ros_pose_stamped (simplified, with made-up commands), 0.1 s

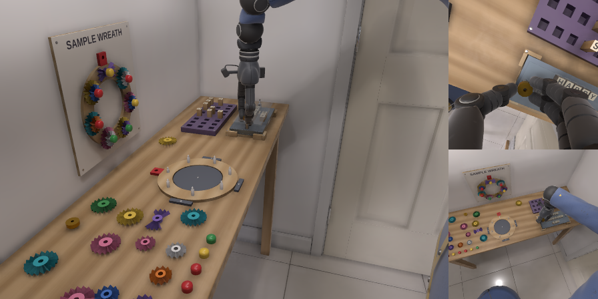R 756 -379 75, 0 0 -100, 62 -79 0, 19, tips 0 -22 176, 15 20 179, -15 21 179. Base. Camera 218 540 478, 51 -74 -45, -83 -56 0
pose: {position: {x: 0.7564, y: -0.3793, z: 0.0745}, orientation: {x: -0.945, y: -0.327, z: 0.001, w: 0.000}}
gripper: {position: 0.0194}
thumb: {thumb_x: 0.0000, thumb_y: -0.0216, thumb_z: 0.1763}
index: {index_x: 0.0152, index_y: 0.0199, index_z: 0.1789}
middle: {middle_x: -0.0152, middle_y: 0.0206, middle_z: 0.1786}
base: {forward: 0.0000, left: 0.0000, turn_left: 0.000}

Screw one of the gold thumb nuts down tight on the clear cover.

pose: {position: {x: 0.7563, y: -0.3788, z: 0.0745}, orientation: {x: -0.970, y: -0.242, z: 0.001, w: 0.001}}
gripper: {position: 0.0144}
thumb: {thumb_x: 0.0000, thumb_y: -0.0171, thumb_z: 0.1764}
index: {index_x: 0.0152, index_y: 0.0191, index_z: 0.1777}
middle: {middle_x: -0.0152, middle_y: 0.0195, middle_z: 0.1782}
